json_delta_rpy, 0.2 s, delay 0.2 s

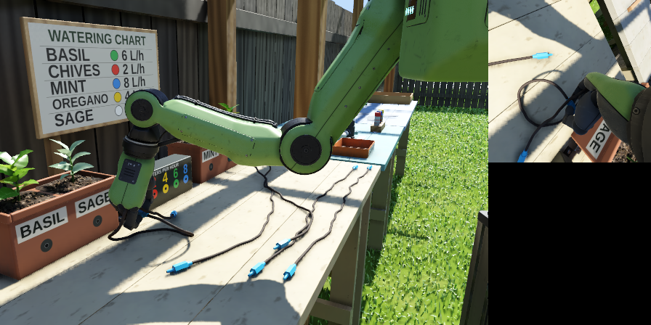R 560 -173 64, 12 -56 -82, 25 82 -52, 0, tips 19 38 105, 18 60 107, 6 45 62, -10 43 56. Base. Camera 309 522 370, 6 -96 -26, -100 -7 0

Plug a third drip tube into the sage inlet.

{"arm": {"position": {"x": 0.1, "y": 0.3, "z": 0.8}}}
